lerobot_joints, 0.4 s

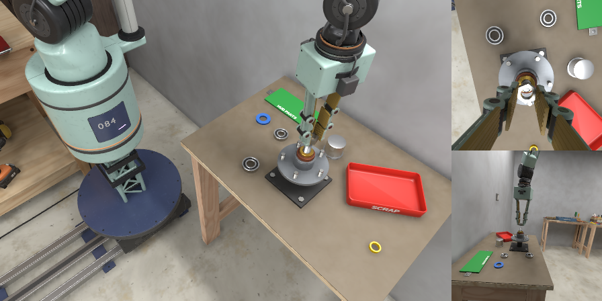R joints -26 33 109 0 37 -138, 677 314 206, 1 0 -100, 27 96 0, 29. Torso joints 143. Base. Camera 947 -194 805, -48 40 -78, 65 76 0
{"j1.pos": -25.9, "j2.pos": 33.4, "j3.pos": 109.1, "j4.pos": 0.0, "j5.pos": 37.1, "j6.pos": -138.3, "grip.pos": 16, "t1.pos": 143.2, "forward.pos": 0.0, "left.pos": 0.0, "turn_left.pos": 0.0}

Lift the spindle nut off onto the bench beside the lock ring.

{"j1.pos": -24.4, "j2.pos": 37.4, "j3.pos": 99.1, "j4.pos": 0.1, "j5.pos": 43.4, "j6.pos": -125.9, "grip.pos": 1, "t1.pos": 143.0, "forward.pos": 0.0, "left.pos": -0.2, "turn_left.pos": 0.0}
